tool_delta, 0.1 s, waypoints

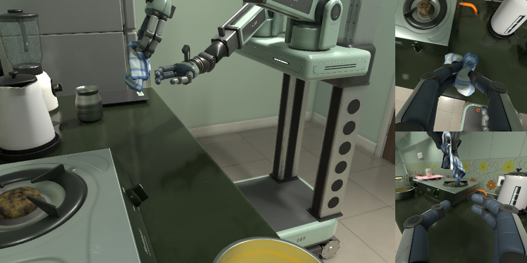R -95 266 984, -51 4 -86, -86 -4 51, 38, tips 0 -28 146, 12 27 146, -12 27 146. L -140 151 843, -37 89 -27, -47 7 88, 3, tips 0 13 146, 12 -5 147, -12 -8 147. Camera 462, 0 41 91, 100 0 0

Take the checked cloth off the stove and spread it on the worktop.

R505500504504507501499t500500500i500500500m500500500 L502501495505492487497t500475488i500517491m500519491
